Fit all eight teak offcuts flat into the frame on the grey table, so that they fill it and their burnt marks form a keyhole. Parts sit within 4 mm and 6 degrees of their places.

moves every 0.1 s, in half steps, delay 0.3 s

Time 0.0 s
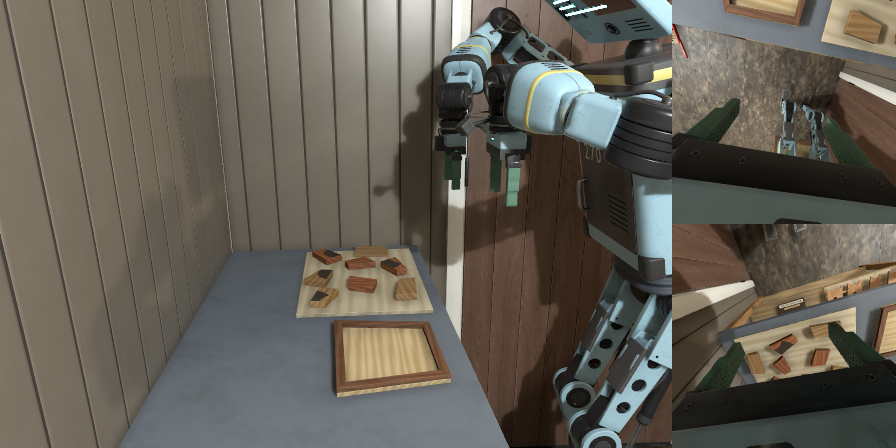C517 R573576573500600500496500400110e613480626 L582566496500600500503500600110e610529427

hold
B501501501
B502504503
B504508505
B507512507
B509516510
B511520512
B513523514
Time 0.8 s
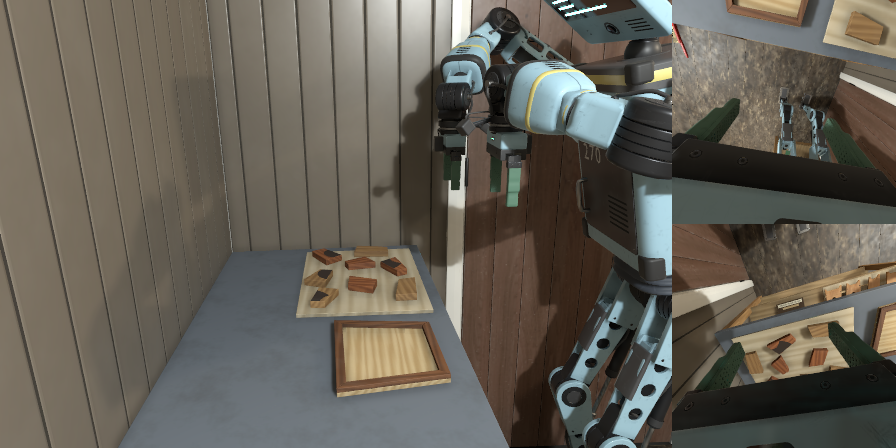C517 R572575571500600500497500400110e611480624 L582566494500600499502501600110e610529424

B515526516
B516529519
B517531520
B518533521
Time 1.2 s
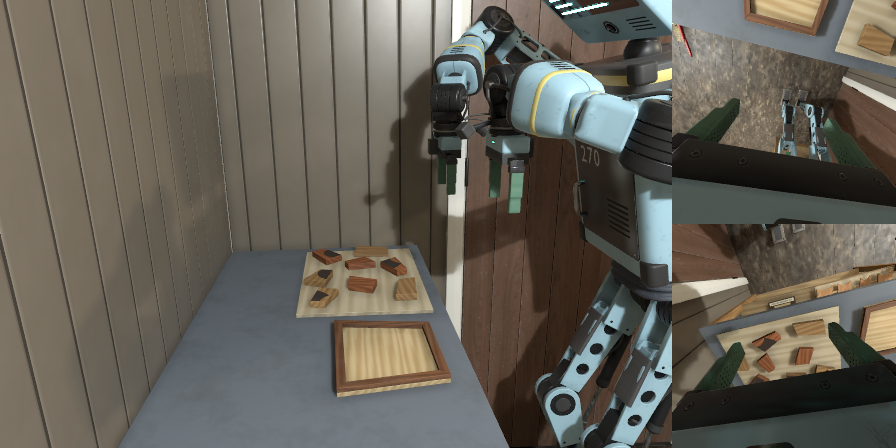C517 R567576561500600500500500400110e604480613 L579566484500600500499500600110e610529414

B519535522
B520537523
B521538523
B521538524
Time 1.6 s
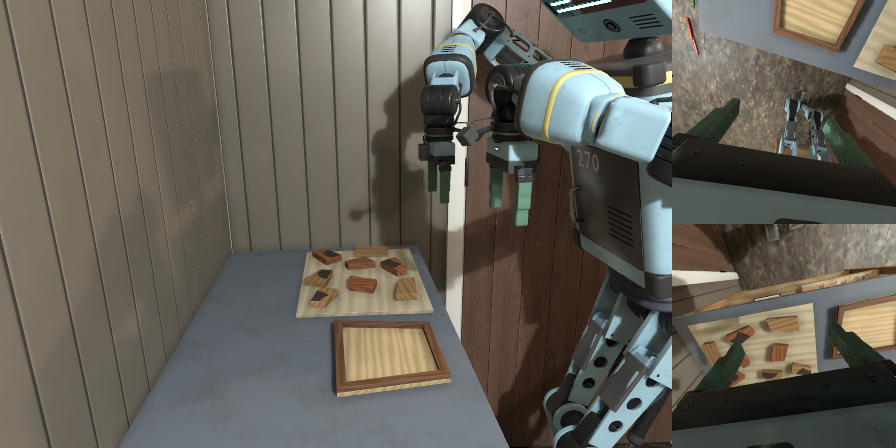C517 R558575538500600500506500400110e592480595 L574566462500600500493500600110e610529397

B521538524
B521537524
B520536523
B519535522
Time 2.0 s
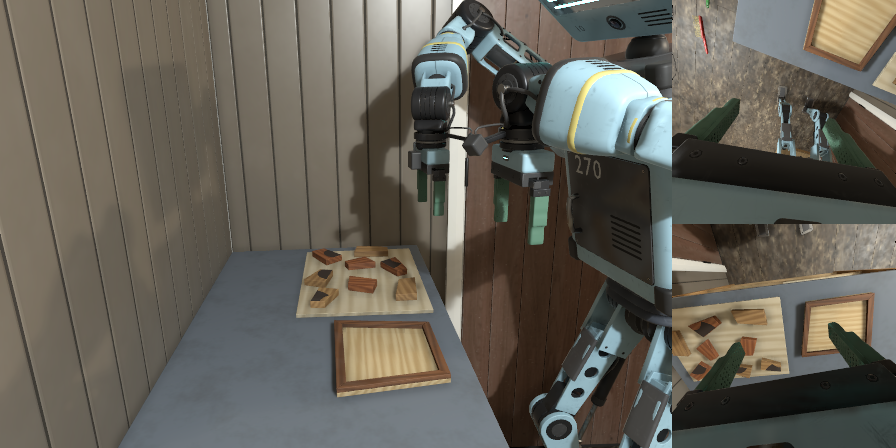C517 R549576513500600500514500401110e579480572 L571566438500600500485500599110e611529375

B518534521
B518532520
B517530519
B515527517
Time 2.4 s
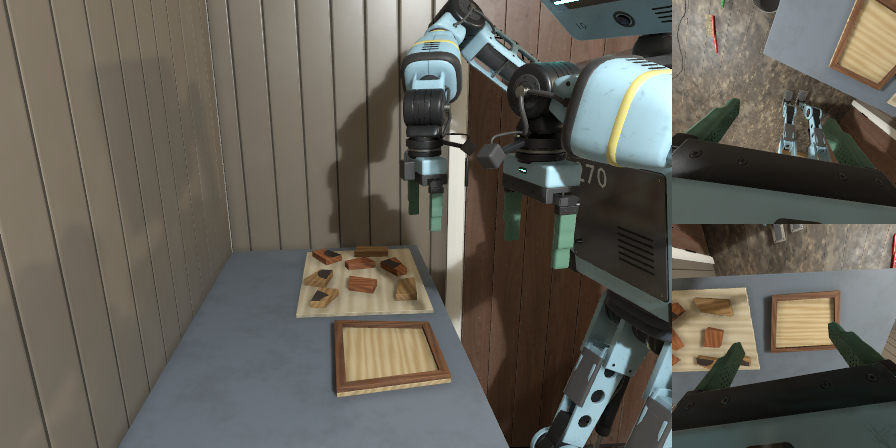C517 R542576488501600500521500402110e568480549 L570566415500600500478500598110e614529355

B513523515
B511520513
B509517511
B507513508
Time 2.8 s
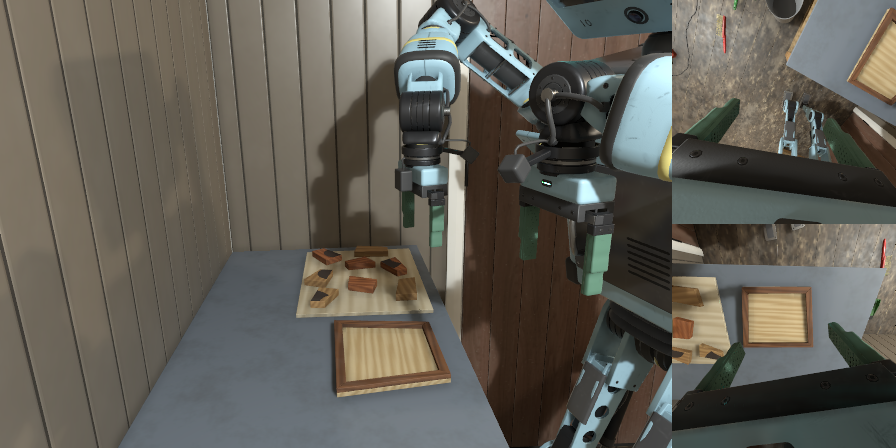C517 R538576467500600500526500404110e560480529 L570566395500600500473500596110e618529339

B505509505
B503505503
hold
hold
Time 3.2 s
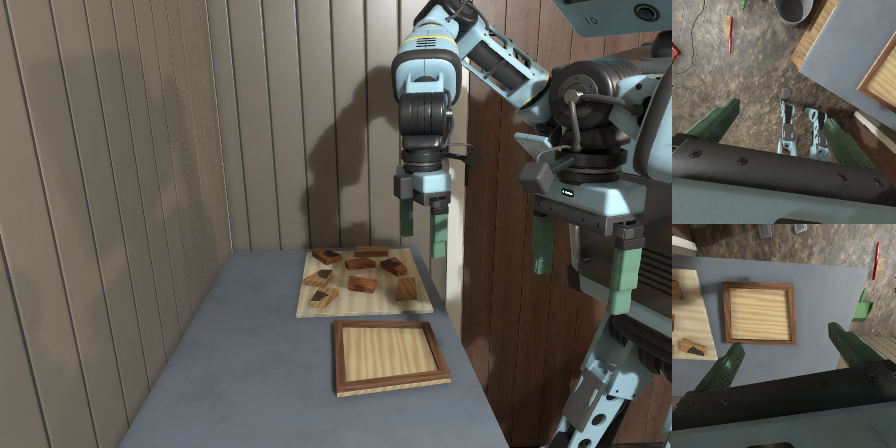C517 R537575454500600501530500404110e556480518 L571566384500600500469500595110e621529329

hold
hold
hold
R500506500e491510505 L500506500
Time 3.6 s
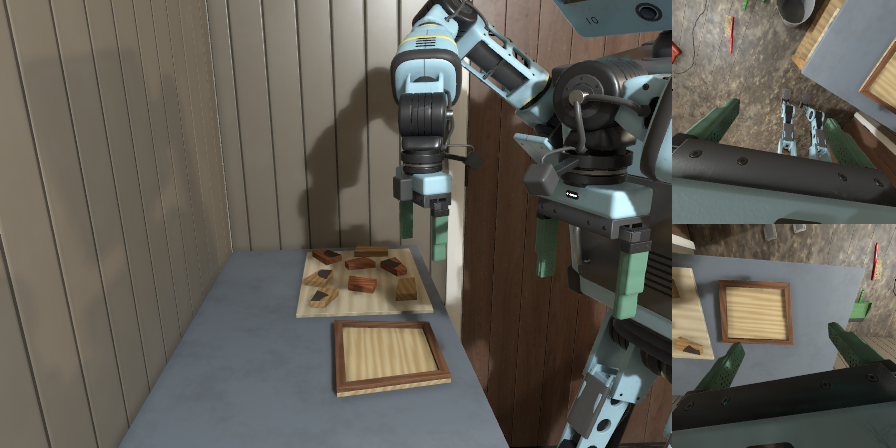C517 R536575453500600500530500405110e556480516 L571566383500600500469500595110e621529328

R500522500501500498500e463546522 L498520499501500498500e488536497
R499542502502500496500e439584533 L498538499502500496500e478568495
R497552501502500496500e434604536 L497550501e474582494
R500554500e439612533 L500554500501500498500e477584493
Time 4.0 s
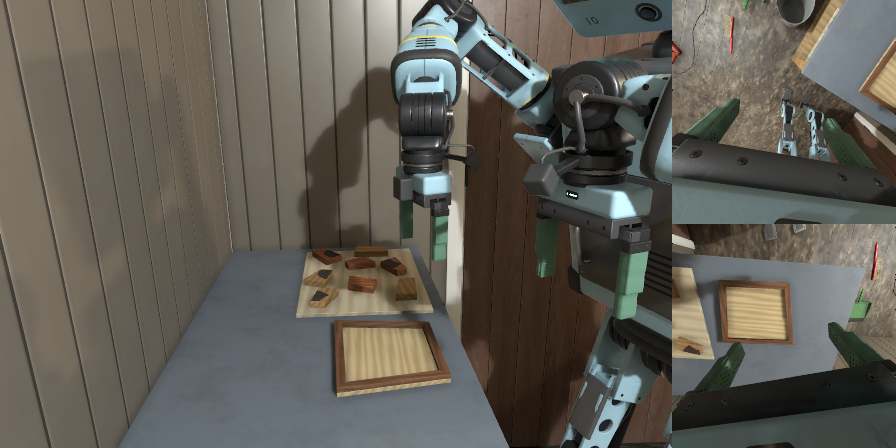C517 R536576453500600500530500405110e555481516 L571566383500600500469500595110e621529328

R501542498e453596526 L501542498500500500500e479572494
R501536498e464586520 L503536499e480562496
R502532501e469580518 L502534501e482558497
R499534502499500502500e472582517 L500534500499500502500e484556498
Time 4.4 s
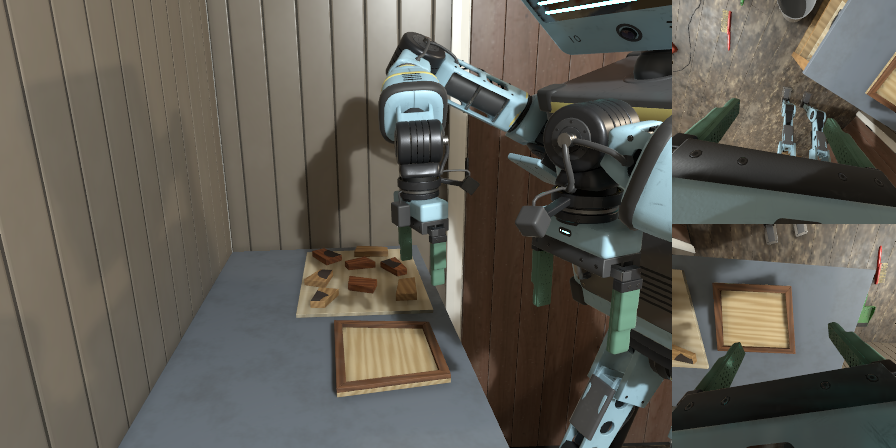C517 R536586453503600501530500405110e541503523 L570576383503600501469500595110e616546326

R500532500e473584513 L500532500e484554498
R500532500e474590511 L500532500e483554500
R500528500499500502500e477592508 L500528500499500502500e485548500
R500518500e481588505 L500518500e486534498
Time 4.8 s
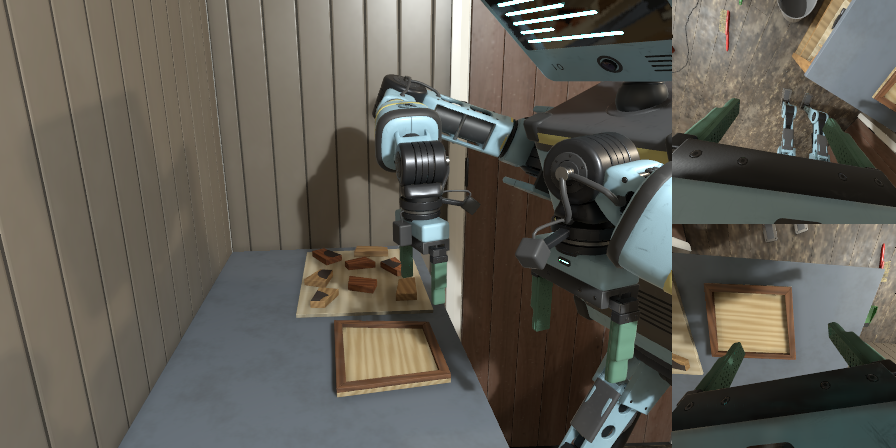C517 R536595453502600501530500405110e534522528 L571586383502600500469500595110e612560325

R500504500499500502500e486562503 L500504500499500502500
Re496528498
hold
hold
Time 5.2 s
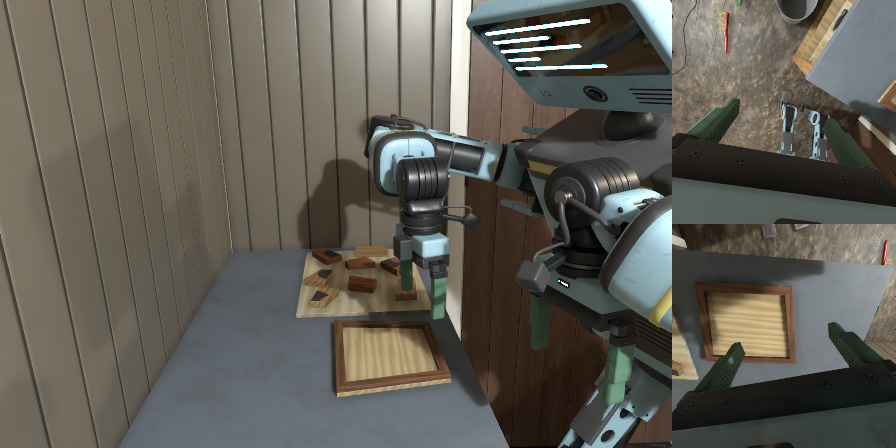C517 R536601453501600500530500405110e529542530 L571591383501600500469500595110e609570325

hold
E497500
R500500500 E479501
E448503
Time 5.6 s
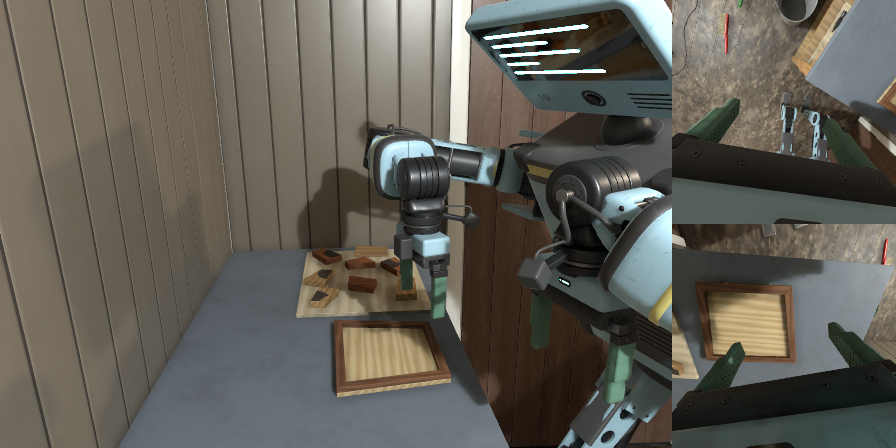C517 R536601453500600500530500405110e528545530 L571591383500600500469500595110e609569325

E415505
E392507
E386507
E399506
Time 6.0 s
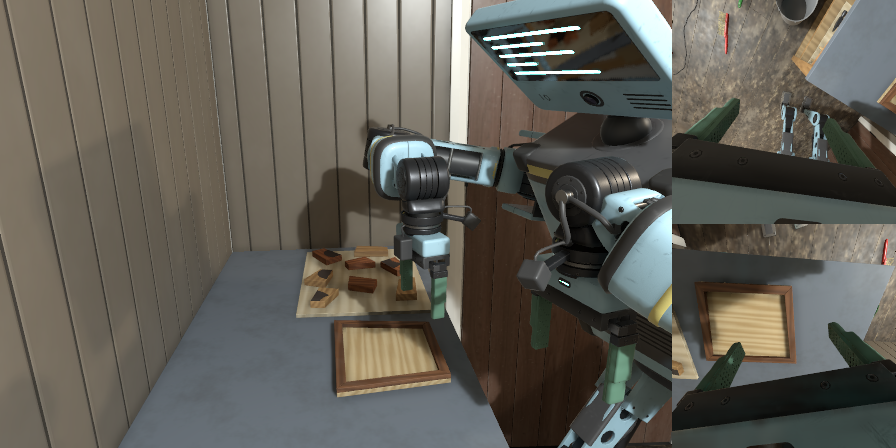C517 R536601453500600500530500405110e528545530 L571591383500600500469500595110e609570325

E429504
hold
hold
hold
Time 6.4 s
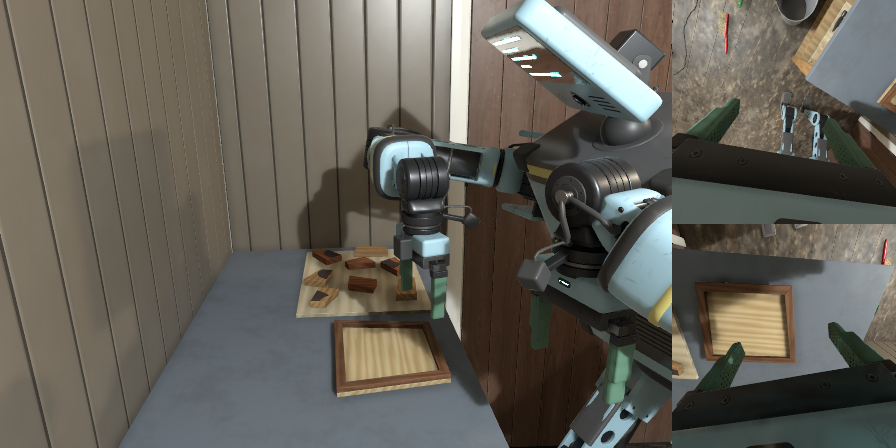C517 R536601453500600500530500405110e528545530 L571591383500600500469500595110e609570325

hold
hold
hold
R501500502500502500497
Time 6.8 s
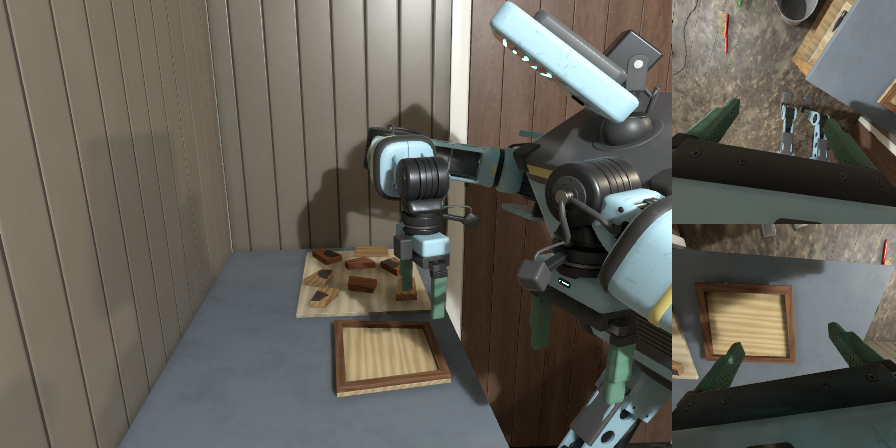C517 R536601453500600500530500405110e528545530 L571591383500600500469500595110e609570325

R498502513500510500500
R495504531500520500500
R491510561500538500489
R489514589500554500478
R490520605500564500500 L501500502
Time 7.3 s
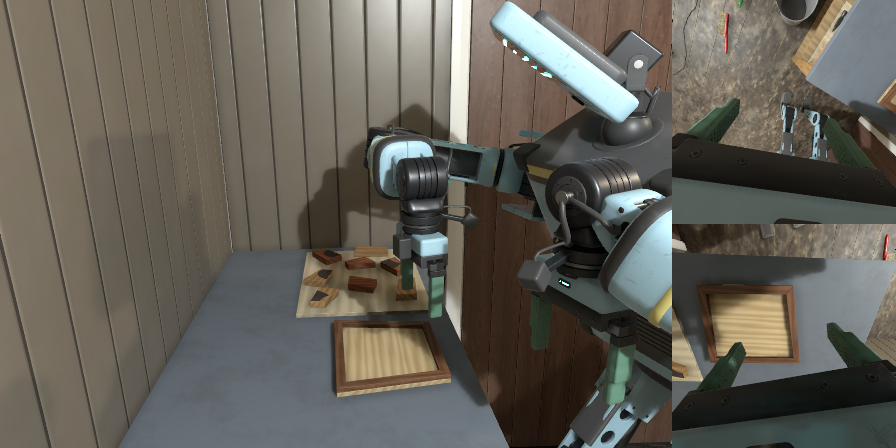C517 R536601455500600500525500403107e528545531 L571591383500600500469500595110e609570325

R493528613500570500489
R495534614500572500500e554516609
R498536616502570499491
R501536615502570499500
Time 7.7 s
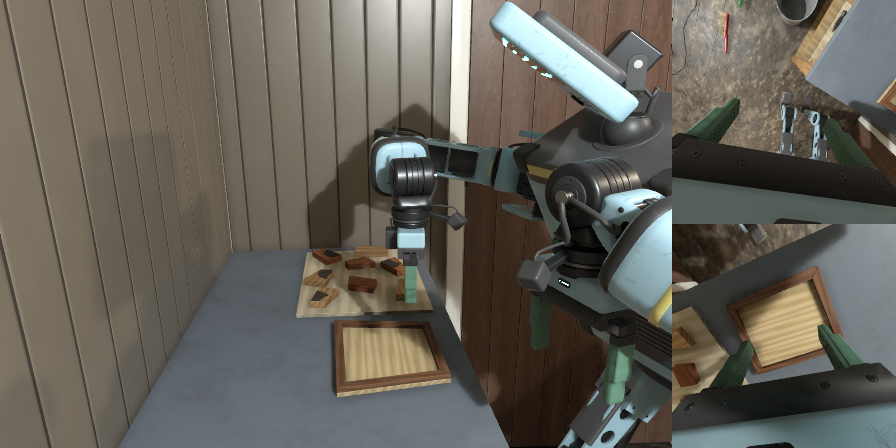C517 R534605475500600500482500402078e532548549 L571591383500600500469500595110e609570325

R505540613500572500500
R509538612500570500500
R514538613500570500500
R516534614500570500500
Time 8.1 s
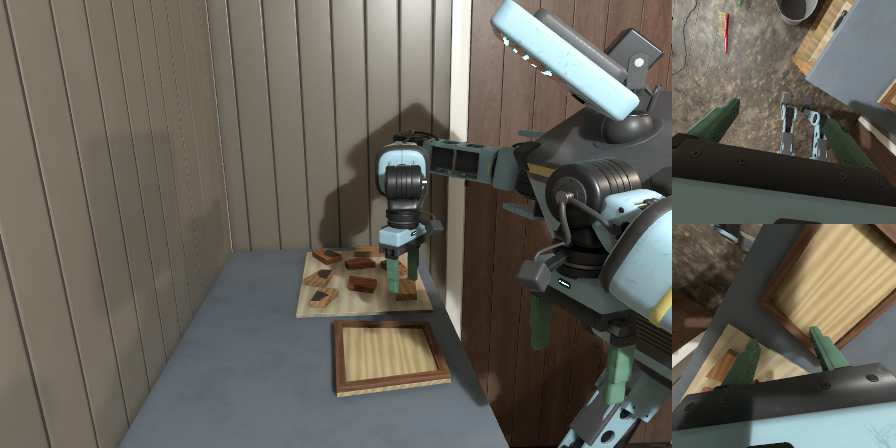C517 R533612497500600500439500421065e547553573 L571591383500600500469500595110e609569325

R520528613502570499500
R520520607502566499500e615520547
R520516594500560500500e605520535
R516512566500544500500e575514519
